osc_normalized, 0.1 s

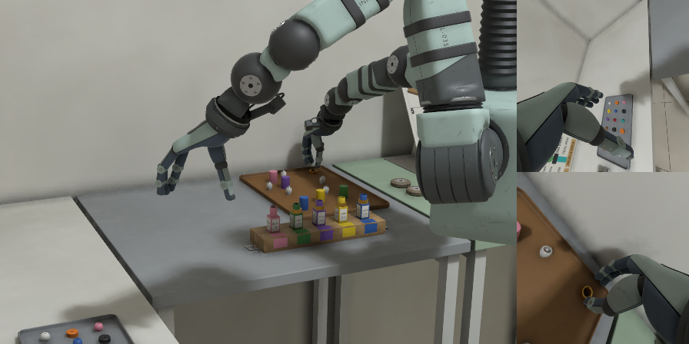R 570 -647 837, 0 0 -100, 75 -66 0, 30, tips 13 18 105, 20 61 106, 5 61 105, -8 34 55. L 433 287 1054, 0 0 -100, -100 0 0, 81, tips 13 10 103, 18 -89 104, 3 -89 105, -11 -90 102. Base. Camera -109 1373 1444, 36 -89 -29, -92 -38 0

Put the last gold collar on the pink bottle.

[-0.002, 0.004, -0.037, 0.001, 0.001, 0.009, 0.25, 0.000, 0.000, 0.000, 0.000, 0.000, 0.000, 0.000, 0.000, 0.000, 0.000, 0.000, 0.000, 0.000, 0.000, 0.000, 0.000, 0.000, 0.000, -1.00, 0.000, 0.000, 0.000, 0.000, 0.000, 0.000, 0.000, 0.000, 0.000, 0.000, 0.000, 0.000, 0.000, 0.000, 0.000]
